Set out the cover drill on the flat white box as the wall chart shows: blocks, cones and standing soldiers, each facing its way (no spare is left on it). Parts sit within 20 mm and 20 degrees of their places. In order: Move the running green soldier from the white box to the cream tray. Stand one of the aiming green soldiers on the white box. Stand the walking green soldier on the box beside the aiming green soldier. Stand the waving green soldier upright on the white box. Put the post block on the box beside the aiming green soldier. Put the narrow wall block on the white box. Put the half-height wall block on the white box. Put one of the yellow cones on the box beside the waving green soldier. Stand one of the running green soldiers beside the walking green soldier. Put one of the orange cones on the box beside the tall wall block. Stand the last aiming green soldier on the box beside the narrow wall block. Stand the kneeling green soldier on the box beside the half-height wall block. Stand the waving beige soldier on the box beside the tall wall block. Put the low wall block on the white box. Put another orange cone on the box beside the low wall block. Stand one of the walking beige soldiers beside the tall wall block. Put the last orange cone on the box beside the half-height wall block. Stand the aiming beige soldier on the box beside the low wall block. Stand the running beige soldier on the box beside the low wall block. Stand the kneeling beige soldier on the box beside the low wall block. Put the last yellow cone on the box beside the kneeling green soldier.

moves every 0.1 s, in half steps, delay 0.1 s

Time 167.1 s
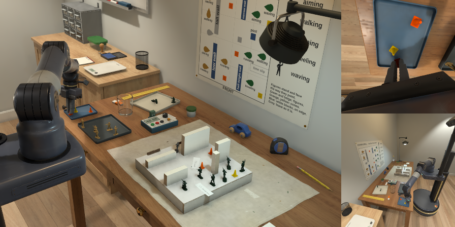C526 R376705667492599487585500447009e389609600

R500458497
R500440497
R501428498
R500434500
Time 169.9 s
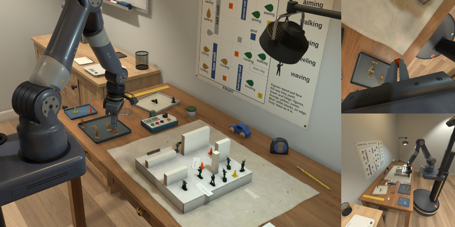C526 R444683587491600503483501402009e430547559

R580500405502540501500
R582500406502540501500
R581498403502540501500
R580498405500540503500
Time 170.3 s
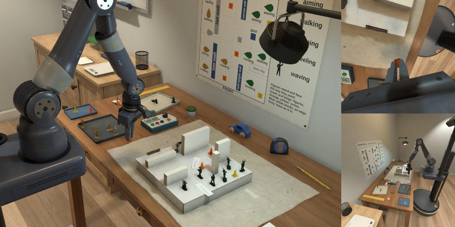C526 R462683567491599507454502411009e442546546

R582500406500540503500
R582500406500538503500
R582502406500538503500
R576512414500536503500
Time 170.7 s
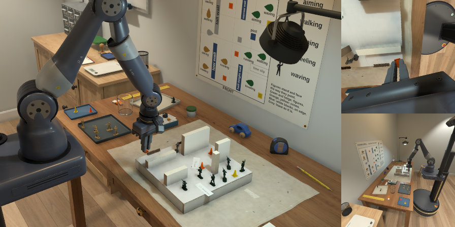C526 R478682549491599511432502426009e453547530

R564524428500532503500
R539540454499520502500
R515550484
R503540500
